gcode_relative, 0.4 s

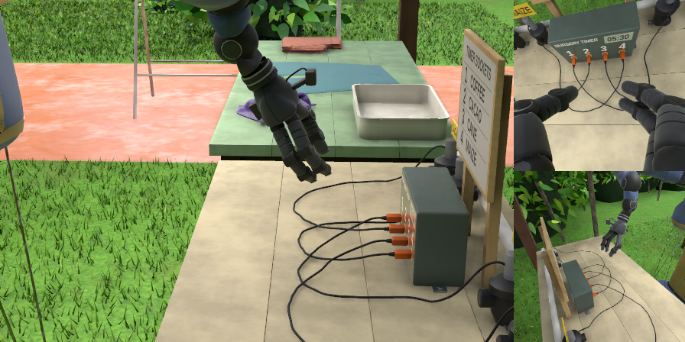R 788 105 204, 51 24 -83, 12 -97 -21, 67, tips 0 -45 172, 15 44 174, -15 44 173. Camera 1083 -1346 664, -26 91 -31, 96 27 -1

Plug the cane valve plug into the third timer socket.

G91 G1 X-1.3 Y-0.6 Z1.2 A0.3 B-0.3 C0.2 S66.6
